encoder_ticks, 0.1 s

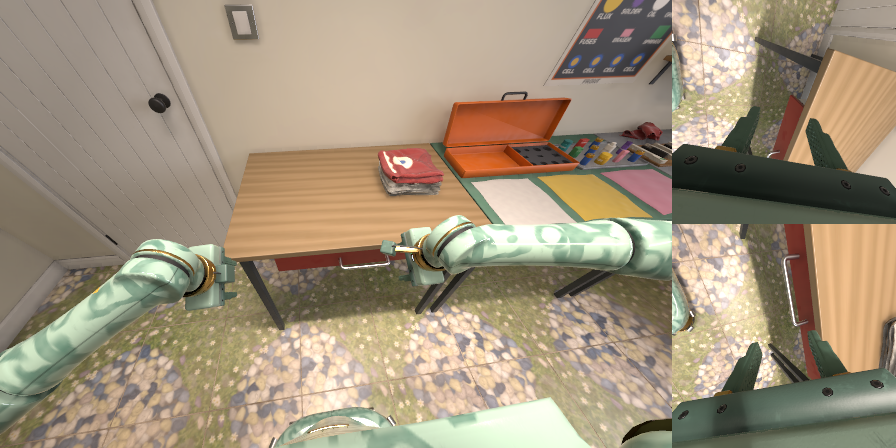R joints 76 60 -93 133 66 -84 14, 425 -210 875, 42 9 -90, 90 1 43, 59. L joints 36 44 -45 132 72 -115 8, 433 192 884, 43 -7 -90, 90 1 43, 59. Torso joints 312. Base. Head -8 48. Camera 154 -11 1346, 66 -9 -74, -14 -99 0
2907,2725,986,3557,2798,1093,2204,59,2456,2550,1535,3547,2868,734,2134,59,312,0,0,2048,1958,2593

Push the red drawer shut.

2912,2739,989,3563,2809,1100,2191,59,2456,2550,1535,3547,2868,733,2134,59,312,0,0,2048,1957,2594
